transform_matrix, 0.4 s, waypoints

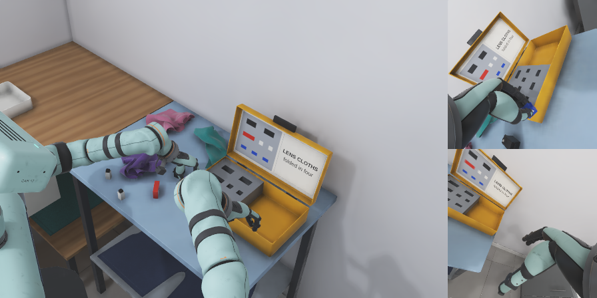R 516 -58 1083, 0 0 -100, 100 0 0, 81, tips 13 -10 103, 18 89 104, 3 90 105. L 550 292 914, 0 0 -100, -100 8 0, 7, tips 13 -30 104, 17 -49 105, 3 -50 105. Base. Camera 159 -637 1910, 36 66 -65, 90 -44 6
right matrix: 0.000 1.000 -0.003 0.516 1.000 0.000 -0.002 -0.058 -0.002 -0.003 -1.000 1.083; gripper: 0.081; thumb: 0.013 -0.010 0.103; index: 0.018 0.089 0.104; middle: 0.003 0.090 0.105
left matrix: -0.078 -0.997 -0.001 0.550 -0.997 0.078 -0.001 0.292 0.001 0.001 -1.000 0.914; gripper: 0.007; thumb: 0.013 -0.030 0.104; index: 0.017 -0.049 0.105; middle: 0.003 -0.050 0.105
base: 0.000 0.000 0.000

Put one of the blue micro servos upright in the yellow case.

right matrix: 0.000 1.000 -0.002 0.515 1.000 0.000 -0.001 -0.058 -0.001 -0.002 -1.000 1.083
left matrix: 0.218 -0.976 0.003 0.589 -0.976 -0.218 0.000 0.298 0.001 -0.003 -1.000 0.914; gripper: 0.000; thumb: 0.015 -0.049 0.097; index: 0.017 -0.036 0.100; middle: 0.004 -0.044 0.102
